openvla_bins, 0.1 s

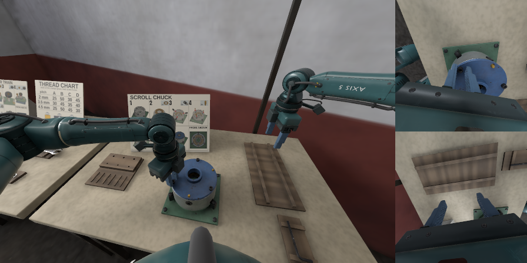R 283 24 500, 0 80 60, -6 60 -80, 71. L -84 160 447, 0 80 60, 50 -52 70, 20. Base. Camera 521, 0 -80 -60

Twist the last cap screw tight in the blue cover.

128 128 128 128 128 128 165 128 128 128 128 124 125 0 128 128 128
